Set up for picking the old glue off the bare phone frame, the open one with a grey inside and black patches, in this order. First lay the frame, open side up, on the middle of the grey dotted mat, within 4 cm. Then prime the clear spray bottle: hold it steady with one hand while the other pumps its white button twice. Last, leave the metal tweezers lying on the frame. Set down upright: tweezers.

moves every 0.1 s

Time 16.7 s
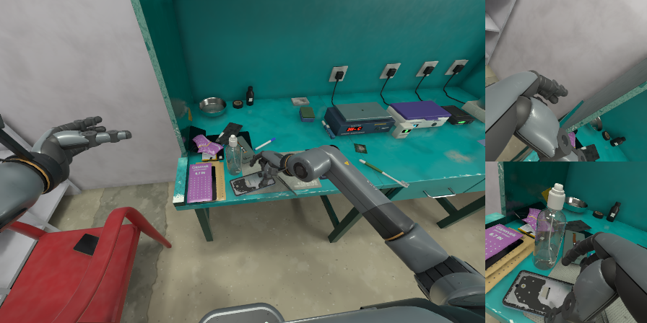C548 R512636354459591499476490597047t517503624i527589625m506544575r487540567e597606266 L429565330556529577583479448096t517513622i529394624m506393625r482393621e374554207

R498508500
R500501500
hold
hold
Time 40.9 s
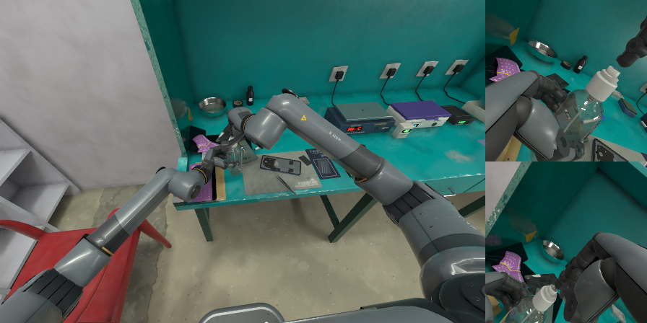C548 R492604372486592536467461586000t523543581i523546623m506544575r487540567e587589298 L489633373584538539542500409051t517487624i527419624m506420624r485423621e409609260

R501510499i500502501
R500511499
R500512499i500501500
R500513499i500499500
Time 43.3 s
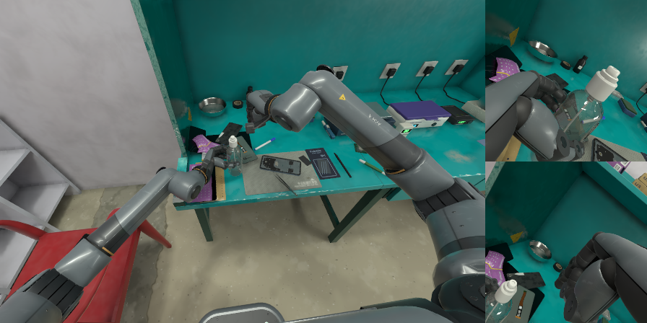C548 R506591372486592536467461586000t523544581i523547624m506544575r487540567e597582295 L489634373584538539542500409051t517487624i527419625m506420625r485423621e409609260

hold
hold
Ri500501500
Rt500501508i501509503
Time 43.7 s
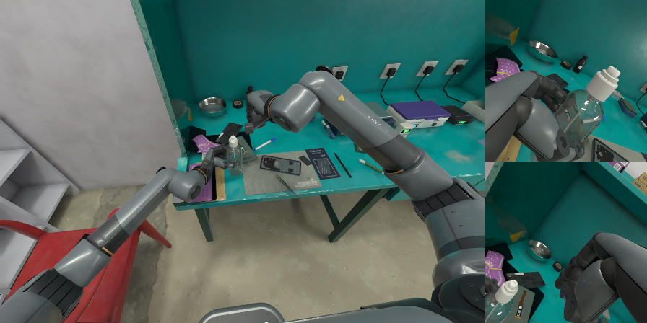C548 R505591372486592537468461586000t523543581i523547624m506544575r487540567e597582295 L489634373584538539542500409051t517487624i527419625m506420625r485423621e409609260

Rt498493527i502527505
Rt495469541i504546502
Rt494450533i504545499
Rt496452514i503534495
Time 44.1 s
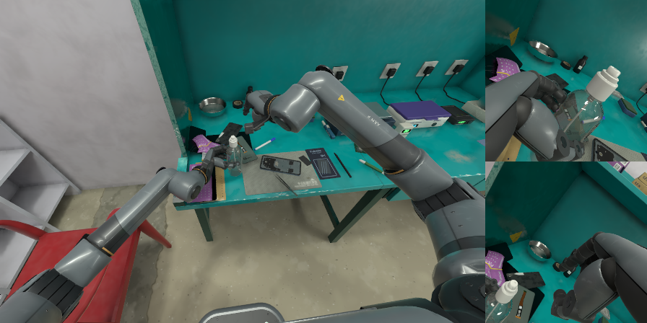C548 R505591372486592537468461586031t519518622i527586628m506544575r487540567e597582295 L489634373584538539542500409051t517487624i527419625m506420625r485423621e409609260

Rt499472501
Rt500488498
Rt500495499
hold
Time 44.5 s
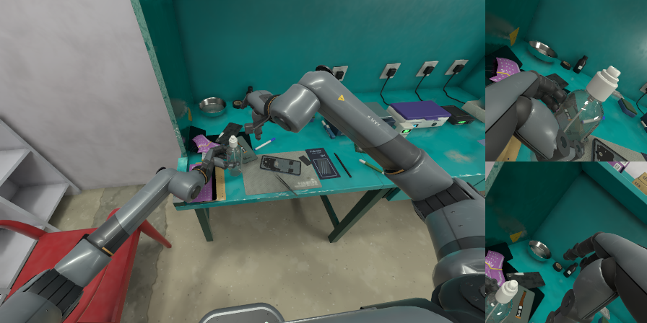C548 R505591372486592537468461586068t517488622i529601625m506544575r487540567e597582295 L489634373584538539542500409051t517487624i527419625m506420625r485423621e409609260

R501501500t500502501i500499500 Lt500490499i500505499r500501500
R507505497499504502500t500508501i500493500 Lt500497500i500502500m500501500
R513509494498509504500t500512502i499490500 Lt500501500i500499500m500499500r500499500
R517513493498513505500t499513501i499492499 Lt500501500i500499500m500498500
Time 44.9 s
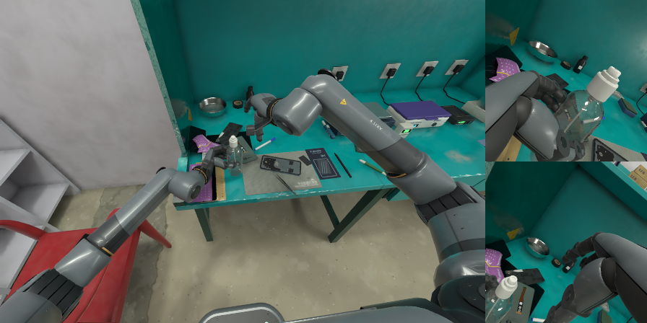C548 R508593370486592536475461589058t517494623i528594626m506544575r487540567e598583293 L489634373584538539542500409053t517489624i527418625m506419625r485423621e409609260

R519515491498515506500t500509500i500492493e505514485 Lt500501500i500498500m500498500r500498500
R520517491497516506500i500490487 Lt500502500i500497500m500497500r500497500
R521518490497517507500t500502496i499489485 Lt500506500i501494500m500494500r499492500
R522518490497517507500t500507491i499490490 Lt500510500i501490500m500490500r499486500
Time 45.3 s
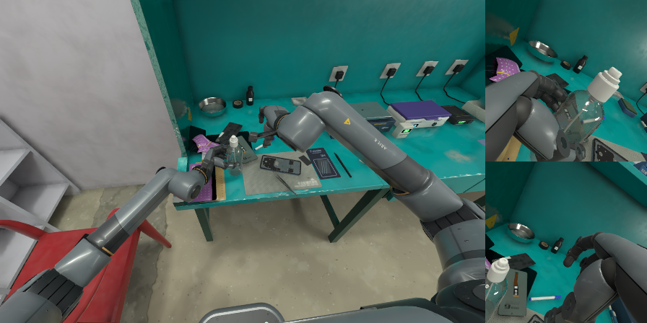C548 R517600366485592536500464593041t517504623i527580613m506544575r487540567e601589286 L489633373584538539542500409060t517491624i527414625m506415625r484419621e409609260

R523518490497517506500t500511485i499489496 L499499499t500514500i501488500m500486500r498483500
R523518490497517506500t500510487i499490499e508501488 L495497497t500515499i501485499m500484499r498483500
R522517490497517506500t500509492i499495500e512491493 L489495495t500512498m500488499r499490500
R522517490497517506500t500509497i500496500e514484496 L486494494r499493500
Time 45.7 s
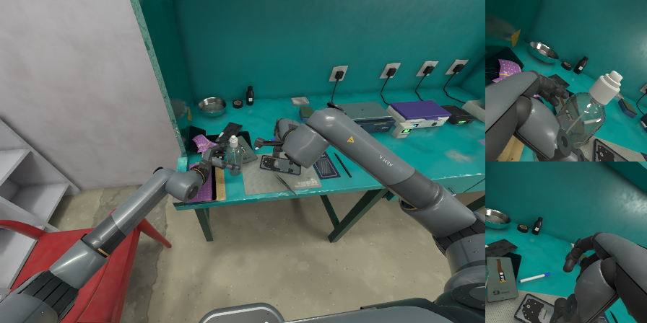C548 R526607362485592535527469591023t517517609i526568609m506544575r487540567e604589280 L486632372584538539542500409094t517508623i529397624m506398625r483399621e406608259

R521517490497517506500t500505499e513483498 L484493493i500498500
R520518491497517506500t500503500e509488498 L483492492t500501500r500497500
R519518492497517507500t500502500e506492498 L482491490
R516520493497517507500t500503500i500499500e503495500 L481490489
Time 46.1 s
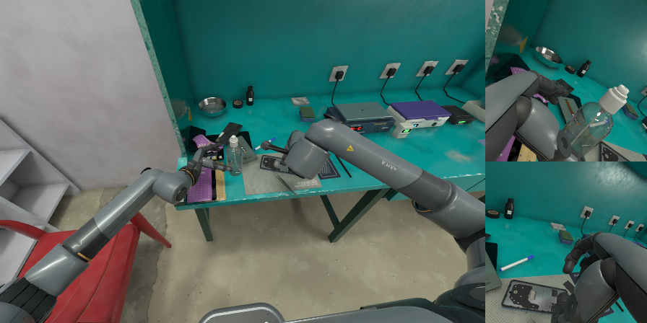C548 R535615358485593535551477583016t517523608i526566609m506544575r487540567e609584279 L479629369584538539542500409096t516512622i529395624m506395624r482395621e400605255

R512521494496517506500t500504500e499498504 L480489488
R508522497496517506500t500502499i500497499m500500499e494505505 L480488487
R504523499497517506500t500501500i500500499e491507507 L482487486
R502524499497517506500t500501500i500501500e490506510 L484487485
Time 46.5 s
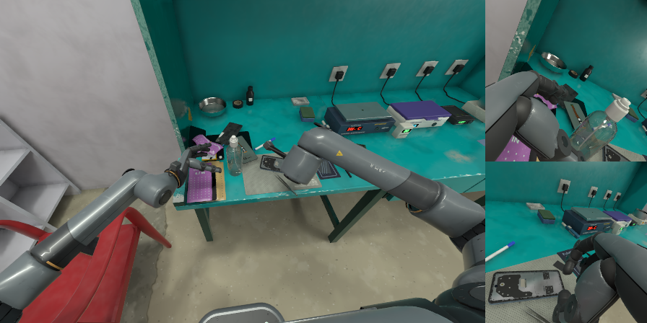C548 R539625357485593534573487568012t517526607i526564608m506544575r487540567e607585281 L471624363584538539542500409096t516511622i529395624m506395624r482395621e392600249

R501525499497517507500e489507510 L486487485
R500526500497517507500e488509509 L488487486
R499526500497516507500e487508509 L489487487
R500529500497515506500e489504510 L491489488
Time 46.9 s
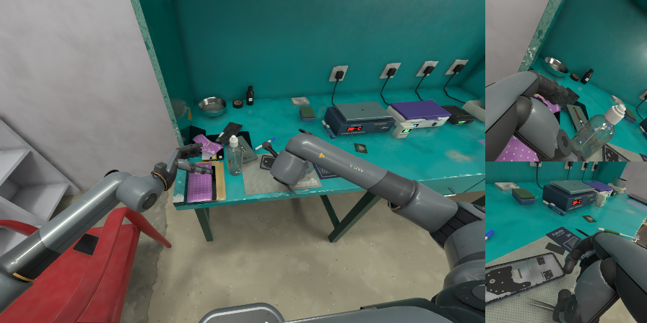C548 R539634356484593533587497550012t518527608i526566609m506544574r487540567e602588285 L466619358584538539542500409096t516511622i529395624m506395624r482395621e386595243

R501531501497514505500e490500511 L493491489
R501531501498511504500e491499510 L494492491
R500526500499507503500e494499507 L495493492
R500515500e497500504 L497496495
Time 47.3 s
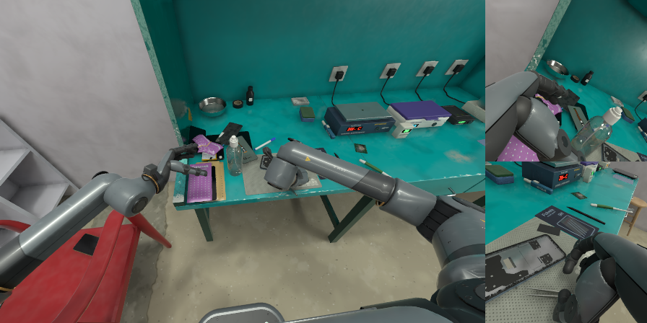C548 R539649356484593533595505532012t518527608i526566609m506544574r487540567e598588289 L463615353584538539542500409096t516511622i529395624m506395624r482395621e383592239

R500505499500501501500
R500500500
hold
hold
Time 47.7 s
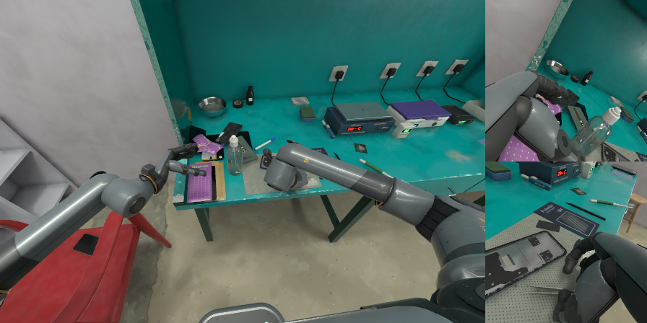C548 R539650356483593533595506531012t517527608i526566609m506544574r487540567e598588289 L462614353584538539542500409096t516511622i529395624m506395624r482395621e382591239

hold
R500501499
R500503498 L500499500
R500505498
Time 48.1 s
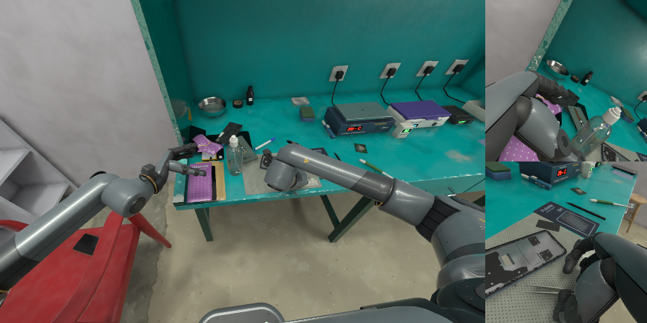C548 R539650356483593533595506531012t517527608i526566609m506544574r487540567e598588289 L462614353584538539542500409096t516511622i529395624m506395624r482395621e382591239

R500505498e499498502
R500506498e500496503
R500505499e499497503
R500505500e499498502
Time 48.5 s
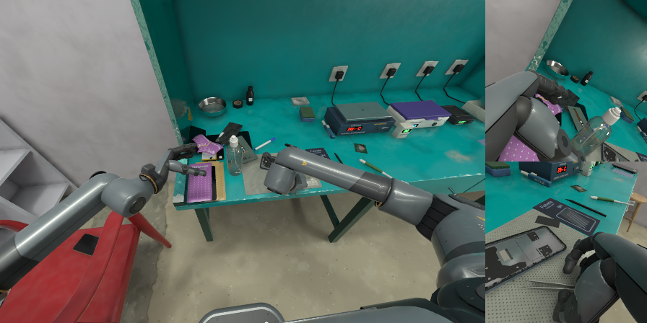C548 R539653355483593533595506531012t517527608i526566609m506544574r487540567e598587290 L462614353584538539542500409096t516511622i529395624m506395624r482395621e382591239

R500506500e499498503
R500506500e499498503
R500505500e499498503
R500505500e499497503
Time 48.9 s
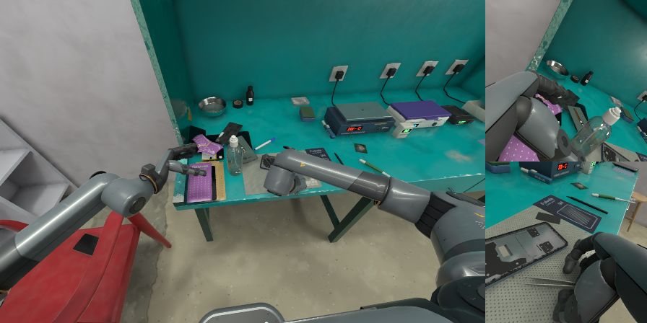C548 R539655355483593533595506531012t518527608i526566609m506544574r487540567e598586291 L462614353584538539542500409096t516511622i529395624m506395624r482395621e382591239

R501506500e499497503
R500499500e500501499
R501499500
hold
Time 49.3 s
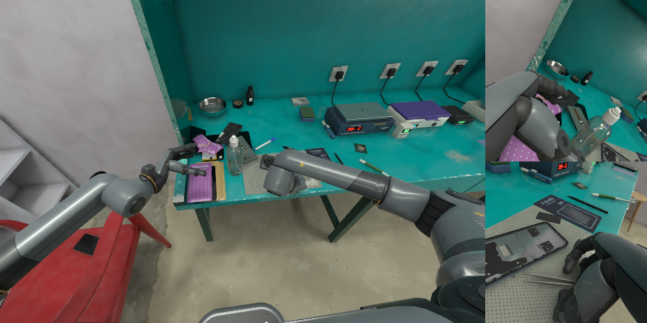C548 R539656355483593533595506531012t518527607i526566609m506544574r487540566e598586291 L462614353584538539542500409096t516511622i529395624m506395624r482395621e383591239

hold
hold
hold
Rt500503500i500497500
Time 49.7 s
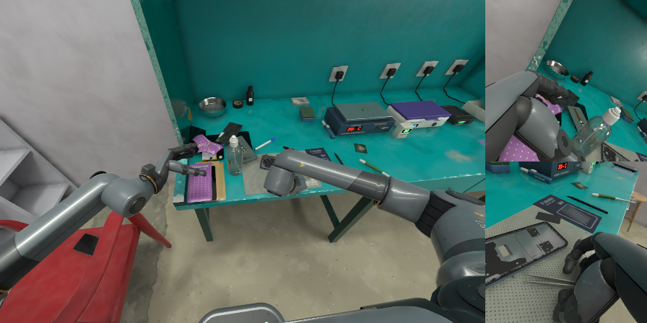C548 R539656355483593533595506531012t518527607i526566609m506544574r487540566e598586291 L462614353584538539542500409096t516511622i529395624m506395624r482395621e383591239

Rt500505500i500495500
hold
Ri500495500
Ri500495500
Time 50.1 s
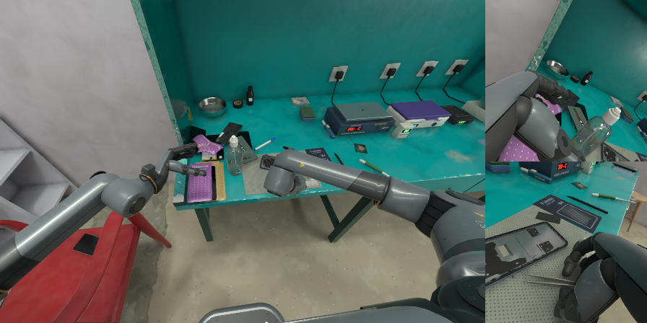C548 R539656355483593533595506531004t518531607i525561609m506544574r487540566e598586291 L462614353584538539542500409096t516511622i529395624m506395624r482395621e383591239

Rt500501500i500495500
Rt500502500i500495500
Rt499503500i499495500
Rt499504500i499495500
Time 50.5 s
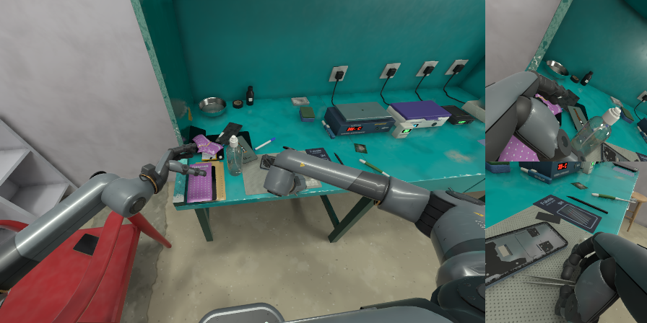C548 R539656355483593533595506531000t518533607i525554609m506544574r487540566e598586291 L462614353584538539542500409096t516511622i529395624m506395624r482395621e383591239

Rt500504500
Rt500501499i500499498
Rt501502498i500497497m500500498r500500498
Rt501504497i500495496m500500497r500500497
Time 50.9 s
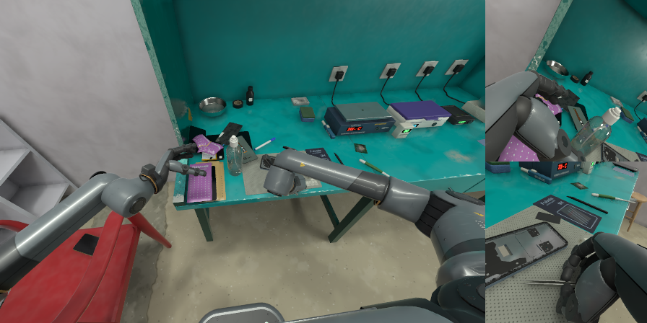C548 R539656355483593533595506531000t517535607i524552608m506544574r487540566e598586291 L462614353584538539542500409096t516511622i529395624m506395624r482395621e383591239

R500501500t501502499i500497499m500500497
R500501500t500501500i500499500m500500497r500500497
R500501501m500500497r500500497
Rt500502500i500498499m500500497
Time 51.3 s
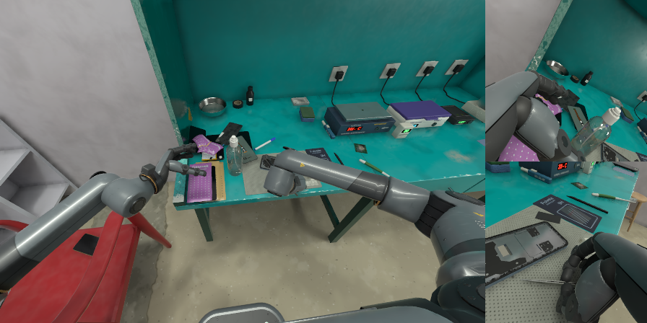C548 R539656356483593533595506531000t518535606i524551608m506544570r487541562e598586291 L462614353584538539542500409096t516511622i529395624m506395624r482395621e383591239

Rt500503500m500500497r500500497
R499502500i500497498m500500497
Rt500504499i500496498m500500497r500501497
Rm500500497
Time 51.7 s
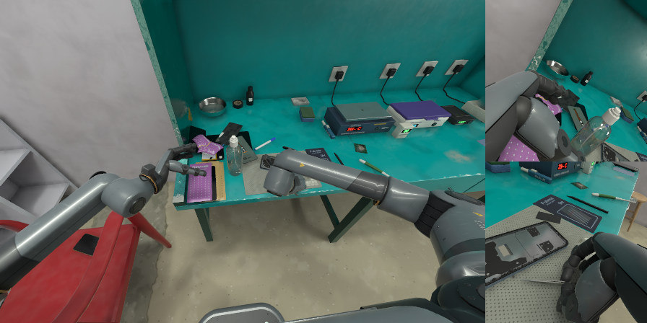C548 R539656356483593533595506531000t518536606i524551608m506544566r487541559e598587291 L462614353584538539542500409096t516511622i529395624m506395624r482395621e383591239

Rt500504499m500501498r500501498
Ri500495498r500501499
R500501500t501505499m500501499r500501499
R500497500
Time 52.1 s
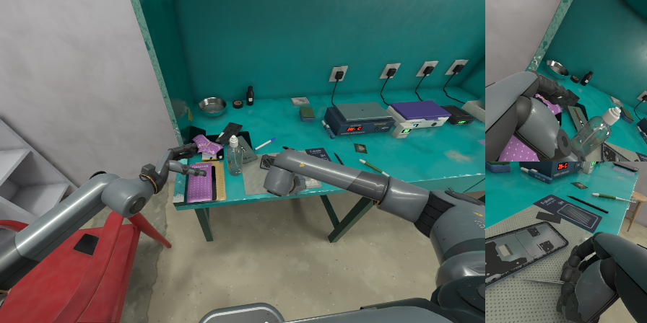C548 R539656356483593533595506531000t518536606i524551609m506545564r487542557e598586291 L462614353584538539542500409096t516511622i529395624m506395624r482395621e383591239

R500492501500499500500e502491505
R500483503500496500500e506481508
R500478506500492499500t500502499i500497498
R500482512500489499500m500499502r500500501
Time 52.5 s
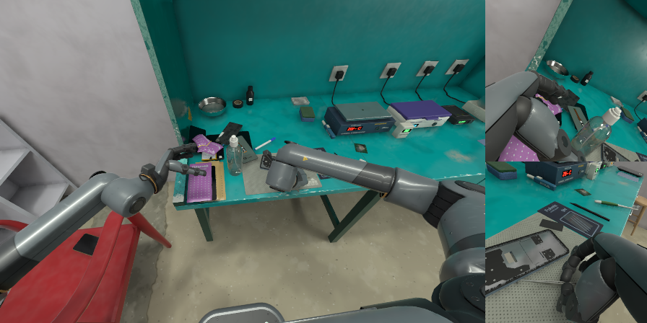C548 R539650357482593532593505537000t517536607i524551609m506545564r486543557e600580293 L462614353584538539542500409096t516511622i529395624m506395624r482395621e383591239

R500490519499487500500m500499503r500499502
R499495526499485501500
R499498529500484500500m500500502r500499502
R499499530500483500500t501503499r500500501
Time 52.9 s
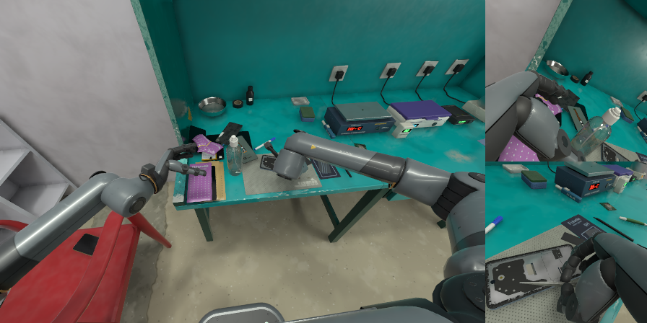C548 R538647367475593527583506556000t517536607i524551609m506544567r487541559e601576294 L462614353584538539542500409096t516511622i529395624m506395624r482395621e382591239

R499499529500484500500t501504499i500496498m500500499
R499500526500485500500r500501499
R499503522501487500500t501505498i500495497m500501498r500501498
R500510515501490500500i500494496m500501498r500501498
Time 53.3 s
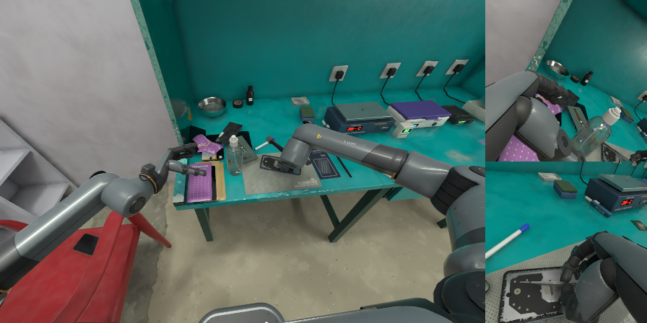C548 R537648378470593521568505573000t517536607i524551609m506544566r487542558e600574296 L462614353584538539542500409096t516511622i529395624m506395624r482395621e382591239

R500516508500493500500t501506497
R500512502r500500499
R500504500t501504498i500495497m500500499
Rt501503499i500497498m500500501r500500501
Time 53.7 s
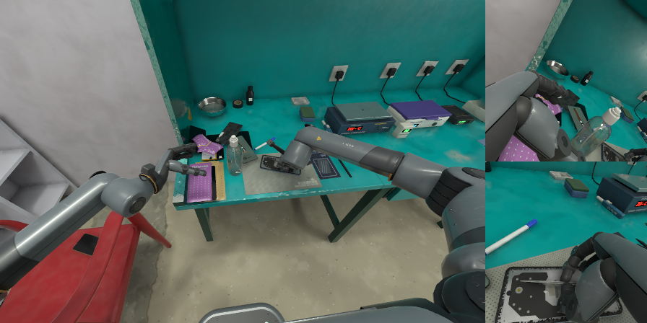C548 R537652380469593519564506577000t517536607i524551609m506545564r486543557e599575296 L462614353584538539542500409096t516511622i529395624m506395624r482395621e382591239

Rm500499502r500499502
Rm500499503
R500502499r500499502
R499504498
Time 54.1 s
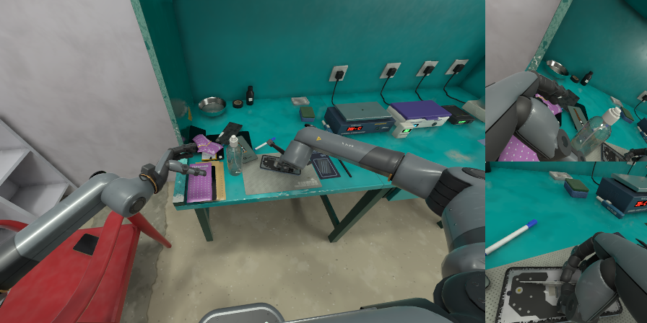C548 R537652380469593519564505577000t517536607i524551609m506544566r487542559e599575296 L462614353584538539542500409096t516511622i529395624m506395624r482395621e382591239

R499506498
R500505499
R500505500
R500506500
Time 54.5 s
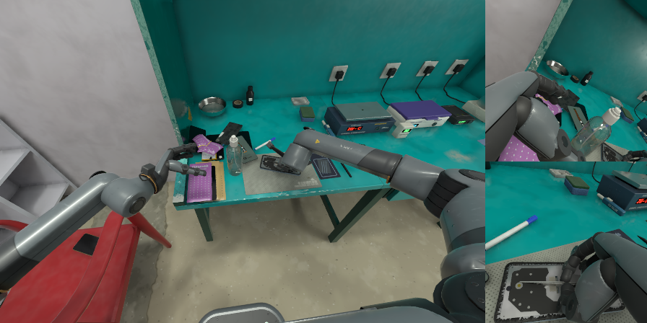C548 R537654379469593519564505577000t517536607i524551609m506544567r487541560e599576296 L462614353584538539542500409096t516511622i529395624m506395624r482395621e382591239

R500500500i500496498
Rr500500499
Rm500500499
Rr500501499
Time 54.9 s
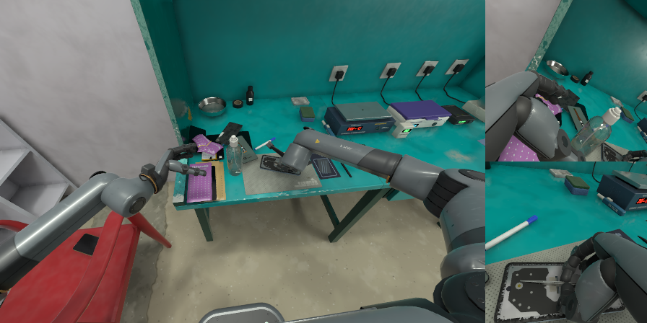C548 R537654379469593519564506577000t518536607i524551609m506544567r487541559e599576296 L462614353584538539542500409096t516511622i529395624m506395624r482395621e382591239

hold
hold
R500499500t500503499i500497498
Rt500501500i500499500
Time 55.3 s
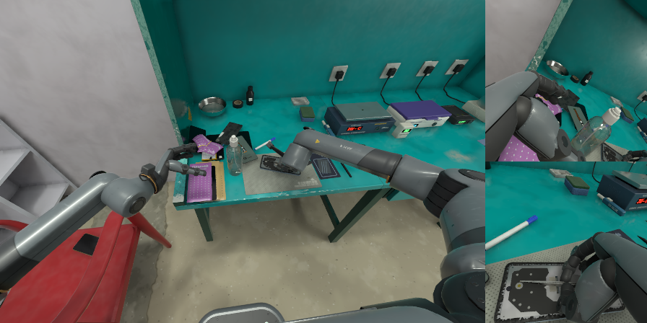C548 R537654379469593519564506577000t517536607i524551609m506544566r487542559e599576296 L462614353584538539542500409096t516511622i529395624m506395624r482395621e382591239

R500499500t500499500i500501500
Rt500498500
Rt500498500i500502500
Rt500498500i500502500
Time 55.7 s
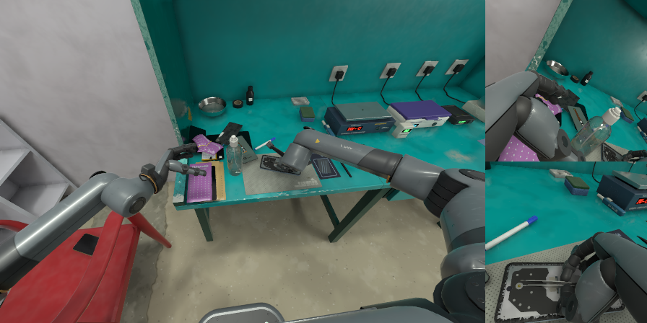C548 R537654379469593519564506577000t517534608i524553610m506544566r487542559e599576296 L462614353584538539542500409096t516511622i529395624m506395624r482395621e382591239

R500499500t501495499i501507499m500500502r500499501
R500497500t501490499i501515499m500500505r500499504
R500487499500499500500t501485500i502518499m500500506r500498506
R502477498t500485503i502518500m500500506r500499505
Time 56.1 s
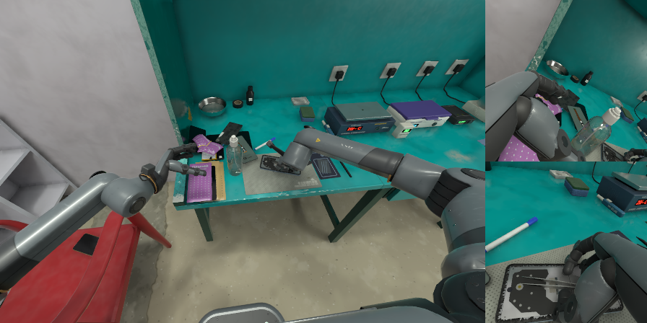C548 R537652379469593519563506577015t518524607i526567609m506544570r487541562e600575296 L462614353584538539542500409096t516511622i529395624m506395624r482395621e382591239

R506467495501498498500t499484511i501516507r500499504
R511464490503496496500t499486512i501510508
R519464484505493493500t499493506m500500501
R526467478505490490500t500498500i500503503m500500501
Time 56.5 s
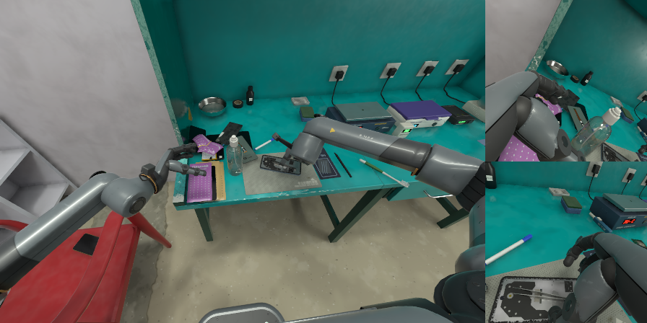C548 R542637375473594521559498581040t517507619i527583616m506544574r487540566e608566292 L462614353584538539542500409096t516511622i529395624m506395624r482395621e383591239

R529472475506489489500
R529477475506489489500
R527481477506489489500
R525482479505490490500
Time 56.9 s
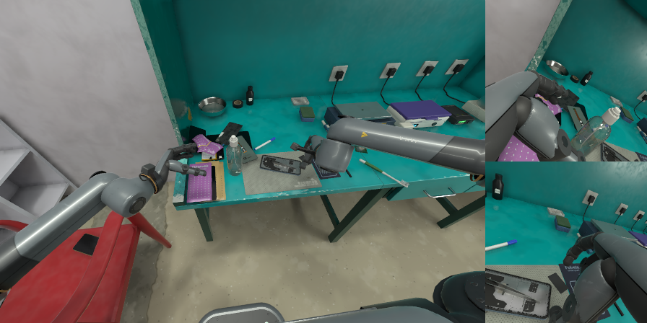C548 R553628366483595526545484588040t517508617i527585618m506544575r487540566e617552280 L462614353584538539542500409096t516511622i529395624m506395624r482395621e382591239

R521485483504492492500
R516489486503494494500
R509494493502497496500
R503498498
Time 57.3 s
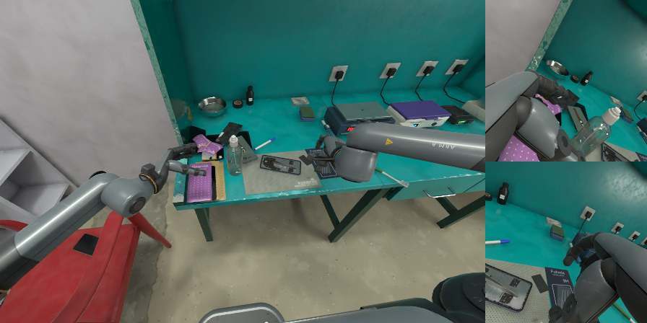C548 R562622360491595531532474591040t517508617i527585618m506544575r487540566e621543272 L462614353584538539542500409096t516511622i529395624m506395624r482395621e382591239

hold
hold
hold
hold
